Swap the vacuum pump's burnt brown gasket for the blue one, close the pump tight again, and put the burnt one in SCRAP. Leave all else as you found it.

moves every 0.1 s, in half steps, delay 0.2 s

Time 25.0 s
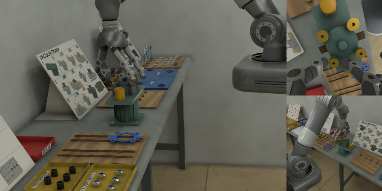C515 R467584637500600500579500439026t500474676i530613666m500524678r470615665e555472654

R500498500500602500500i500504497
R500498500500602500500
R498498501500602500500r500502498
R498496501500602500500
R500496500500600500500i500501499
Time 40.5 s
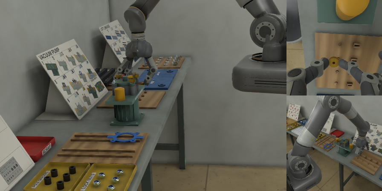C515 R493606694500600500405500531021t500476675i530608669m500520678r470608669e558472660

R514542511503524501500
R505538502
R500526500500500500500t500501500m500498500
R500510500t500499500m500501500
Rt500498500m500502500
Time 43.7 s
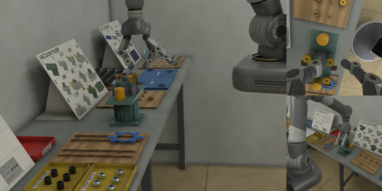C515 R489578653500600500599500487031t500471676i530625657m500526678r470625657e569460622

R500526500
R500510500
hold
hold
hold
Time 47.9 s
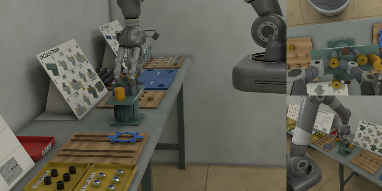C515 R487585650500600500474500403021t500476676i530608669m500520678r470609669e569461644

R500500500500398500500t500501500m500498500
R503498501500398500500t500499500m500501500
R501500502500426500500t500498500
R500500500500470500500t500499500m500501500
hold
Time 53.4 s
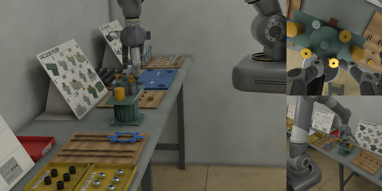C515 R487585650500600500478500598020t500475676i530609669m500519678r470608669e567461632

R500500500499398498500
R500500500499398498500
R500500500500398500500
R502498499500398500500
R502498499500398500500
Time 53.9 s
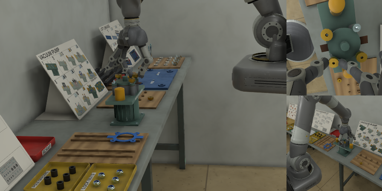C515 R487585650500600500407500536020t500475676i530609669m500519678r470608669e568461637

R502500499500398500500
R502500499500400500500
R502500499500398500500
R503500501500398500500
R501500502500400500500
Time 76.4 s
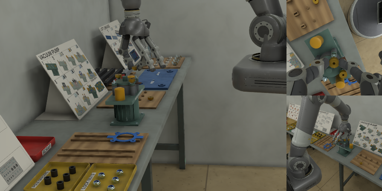C515 R487577650500600500576500435020t500477676i530608669m500520678r470608669e574460649

R519494584500572500500
R521494603500590500500
R522494614500600500500
R523496616500602500500
R524512613500600500500
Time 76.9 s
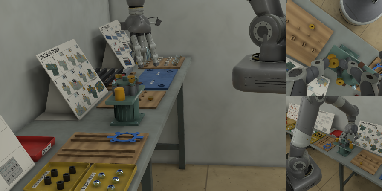C515 R491576670500600500524500403020t500477676i530608669m500520678r470608669e576460651

R526534608502598499500
R522562591502590499500
R523586574500578500500
R519600557500566500500
R518606547502558499500
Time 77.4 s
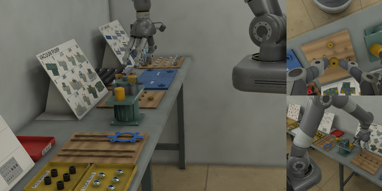C515 R498586699500600500436500423020t500477676i530608669m500520678r470608669e573463659

R517606539503552501500
R514598533503546501500
R511576523503532501500
R505556511501516502500
R501542502501506502500
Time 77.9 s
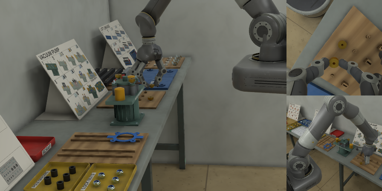C515 R503614712501600500406501466020t500477676i530608669m500520678r470608669e561475670

R500536500t500504499m500495498
R499520498t500501500m500498500
R499506498t500499500m500501500
Rt500497500m500502500
Rt500496500m500503500
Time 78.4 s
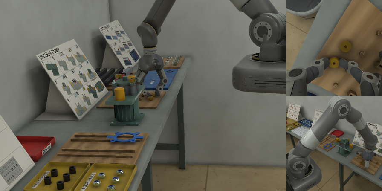C515 R503623712500600500404500471021t500476676i530608669m500521678r470608669e556480673

Rt500495500m500505500
Rt500494500i500508495m500506500r500508495
Ri500512492m500506500r500512492
Rt500495500i500513491m500505500r500513491
Ri500508493r500509493
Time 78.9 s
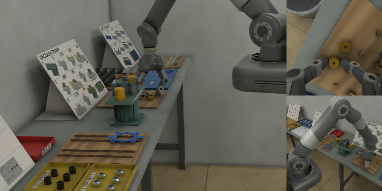C515 R503623712500600500404500471030t500472676i530612667m500525678r470612667e556480673

Rt500498500i500505495r500505495
Rt500503499i500502498m500495499r500502498
Rt500504499i500501500m500494499r500497502
Ri500499501r500492506
Ri500498502
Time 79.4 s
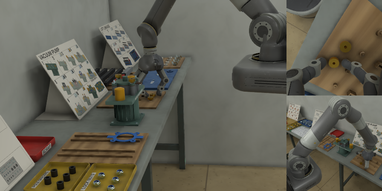C515 R503623712500600500404500470033t500470675i530619662m500526677r470623658e556480673

R500496500t500500501i500505495m500503501r500505496
R499474498500504500500t500499501
R497452490500516500500
R492444466500548500500
R485444443500580500500
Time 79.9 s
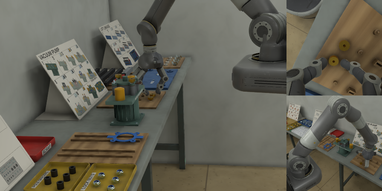C515 R503619712500600500404500473030t500472675i530623659m500525678r470623658e557479673

R480446432500592500500
R483446433500594500500
R484448435499594498500
R484450435499592498500
R482450435500590500500
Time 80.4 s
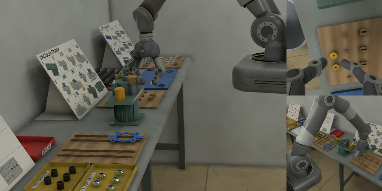C515 R499604696499600501413499550031t500471676i530624657m500526678r470625657e559469655

R483450437500588500500
R484452439497588499500
R484454439497588499500
R484454439500586500500
R485454438500584500500
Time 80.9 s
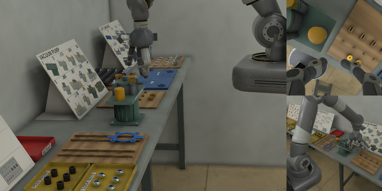C515 R494590678500600500483500599031t500471676i530624657m500526678r470625657e563463639

R485458436499584498500
R485464436499584498500
R484474435500582500500
R485484432500582500500
R484490430500580500500
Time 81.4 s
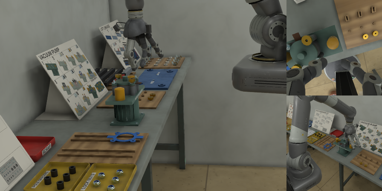C515 R490578660500600500561500579031t500471676i530624657m500526678r470625657e568460628

R485498427500580500500
R486506425500582500500
R485510429500576500500
R489518445500558500500
R494528465498538501500
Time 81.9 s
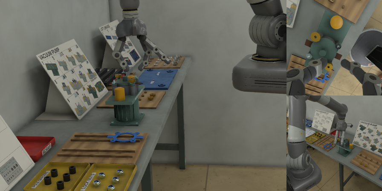C515 R485577640500600500599500512031t500471676i530624657m500526678r470625657e569460618

R497534484498520501500
R498532496
R500518500
hold
hold
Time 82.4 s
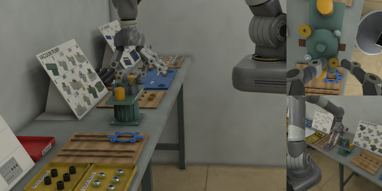C515 R484585633500600500599500487031t500471676i530624657m500526678r470625657e565463612

hold
Rt500501500m500499500
Rt500504500m500496500
hold
Rt500504500m500496500
Rt500501500m500496500
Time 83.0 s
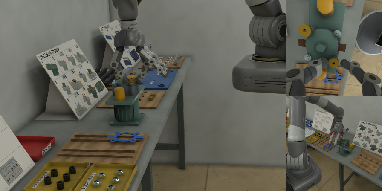C515 R484585633500600500599500487028t500473676i530624657m500524678r470625657e565463612

Rt500499500m500496500
Rt500501500m500499500
Rt500504499i500497503m500496498r500497503
R500500500500498500500i500495504r500494505
R500500500500466500500i500493505m500496499r500493506
R500500500500422500500t500504499i500492506m500496499r500494505
R501500502500400500500r500494505
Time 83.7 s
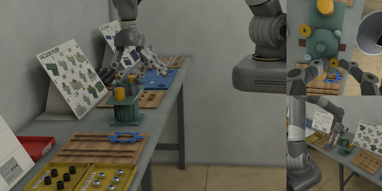C515 R484585633500600500599500488022t500475676i530622659m500521678r470622659e565463612

R499498503500398500500r500495504
R500500500500398500500i500496503r500497502
R500500500500398500500i500495504r500500499
R499498503500398500500m500496499r500500499
R498498501500398500500i500496503r500497502
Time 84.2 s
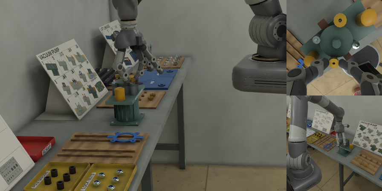C515 R484585634500600500572500569021t500476676i530614665m500520678r470614666e565462618

R500500500500398500500i500497502r500494504
R500500500499400498500
R500500500499400498500
R500500500500398500500
R500498500500398500500
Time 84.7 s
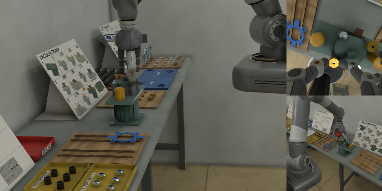C515 R484585634500600500481500598021t500476676i530609669m500520678r470609669e565462624

R500500500500398500500
R500500500499398498500
R500498500499398498500
R500500500500398500500
R500500500498398501500
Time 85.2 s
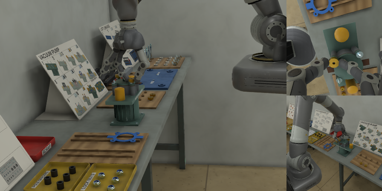C515 R483585634500600500407500538021t500476676i530608669m500520678r470608669e566461629

R500500500500398500500
R500500500500398500500
R502500499500398500500e500502509
R502500499500400500500
R502498499500400500500
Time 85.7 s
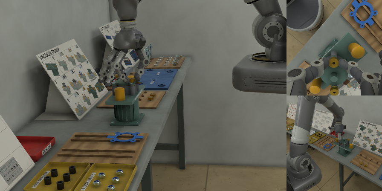C515 R483585633500600500418500442021t500476676i530608669m500520678r470608669e566461634

R500500500500398500500
R500500500502398499500
R500500500502400499500
R500500500500398500500
R501500502500398500500t500502500m500498500
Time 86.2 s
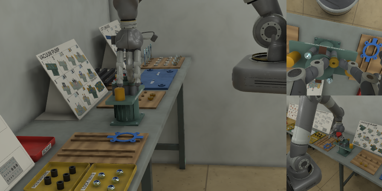C515 R484585633500600500503500400021t500476676i530608669m500520678r470608669e566462638

R501500502500398500500t500501500m500500501
R500500500500418500500t500498500m500501500
R500500500500460500500
hold
hold
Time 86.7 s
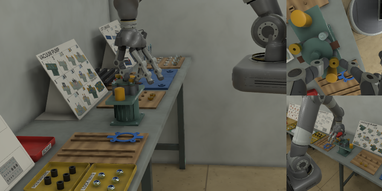C515 R484585633500600500582500443023t500475676i530608669m500521679r470608669e566462643

hold
R500498500500544500500
R500498500500588500500m500500499
R499496498500602500500t500501500
R500496500500602500500i500505496m500502500r500505496
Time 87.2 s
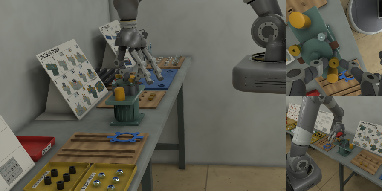C515 R484585633500600500570500428024t500474676i530608669m500522678r470608669e566462643

R500498500500602500500
R500500500500602500500i500505497r500505497
R498498501500602500500i500504498r500504497
R500498500500602500500
R500498500500602500500i500501499
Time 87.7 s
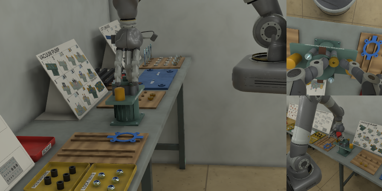C515 R483584633500600500477500403025t500475676i530614665m500523678r470613666e567462638

R500500500500602500500r500501500
R501500502500600500500i500503497r500504498
R501498502500600500500i500504497
R500498500500602500500
R500500500500602500500i500503498r500502499
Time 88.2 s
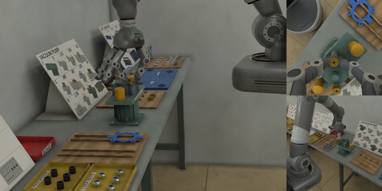C515 R483584633500600500406500466025t500475676i530616663m500523678r470618663e566461633

R501500502500602500500i500503497r500503497
R501500502500602500500i500504497r500504496
R500500500500602500500r500505496
R500502500500600500500r500503498
R501502502501602502500r500503497
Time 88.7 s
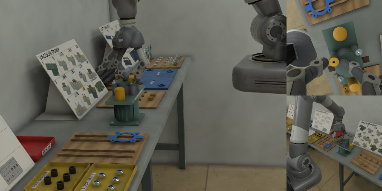C515 R483584634500600500420500560025t500475676i530623659m500523678r470618663e566461629

R503500501501602502500i500500499r500504496
R502500499500600500500e498502474
R500502500500600500500i500502498
R500502500500602500500i500505496r500501499
R501502502500602500500i500505496
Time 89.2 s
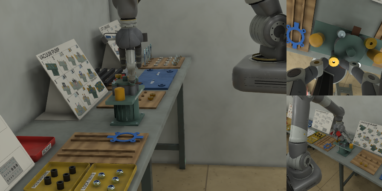C515 R484584634500600500507500600025t500475676i530620661m500523678r470624658e566461623

R500502500500600500500
R500502500502602499500
R502502499502602499500t500501500m500499500r500501500
R502502499500602500500t500501500m500496500
R500500500500604500500t500501500
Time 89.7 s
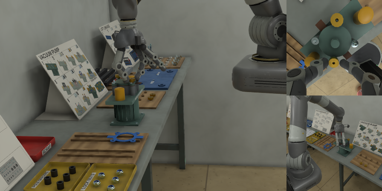C515 R484585634500600500588500548025t500474676i530624658m500523678r470624657e565462617

R500500500500574500500t500501500m500496500
R500500500501528502500m500499500
Rt500503499i500500499m500496499r500498502
Rt500504499i500497503m500496498r500494505
Ri500495504m500495498r500493506
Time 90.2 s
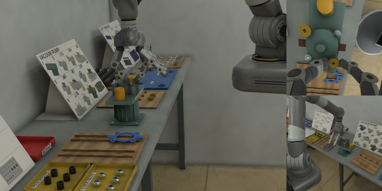C515 R484585633500600500599500487022t500475676i530623658m500520678r470625657e565463612

R500500500500466500500i500496503r500493505
R500498500500422500500r500493505
R500498500500400500500i500495504r500493505
R501500502500396500500i500494504r500493505
R500500500500398500500
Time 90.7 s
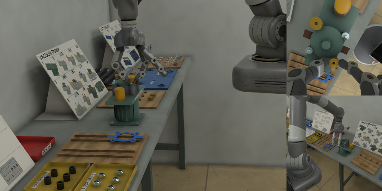C515 R484585633500600500597500526021t500476676i530617664m500520677r470615665e565463614

R498498501500398500500
R498498501500398500500i500497502r500498501
R498500501500398500500
R500500500500398500500
R500498500500398500500
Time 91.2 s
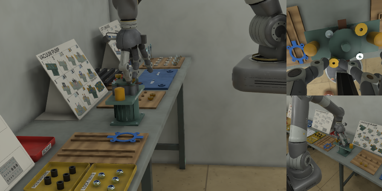C515 R484585634500600500530500595020t500476676i530610668m500520677r470609669e566462621

R500500500499398498500
R500500500499400498500
R500500500500400500500
R500498500500398500500
R500500500500398500500
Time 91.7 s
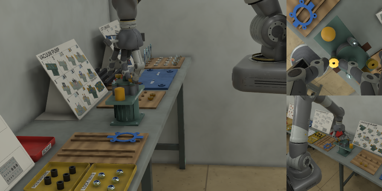C515 R483585634500600500437500577020t500476676i530608669m500520677r470608669e566462626

R499500498500398500500
R499498498500398500500
R500500500500400500500
R502500499500398500500
R502500499499398498500
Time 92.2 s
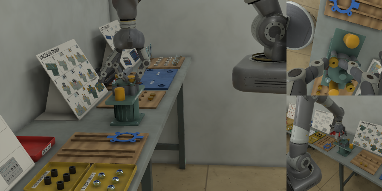C515 R483585633500600500401500489020t500476676i530608669m500520677r470608669e566461631

R500500500499398498500
R502500499500398500500
R502500499500398500500
R502500499500400500500
R500500500500400500500
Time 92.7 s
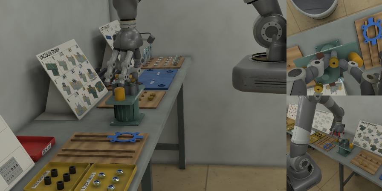C515 R484585633500600500456500410020t500476676i530608669m500520677r470608669e566462636

R502498499500398500500
R501500502500398500500
R501500502500398500500t500502500m500498500
R501498502500398500500t500501500m500500501
R501500502500418500500t500498500m500502500
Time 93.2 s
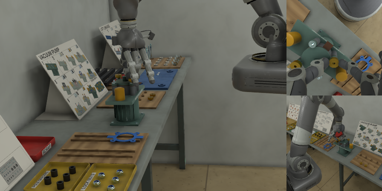C515 R484585633500600500551500414020t500476676i530608669m500520677r470608669e566462641

R500500500500460500500
hold
hold
hold
R500500500500544500500t500501500
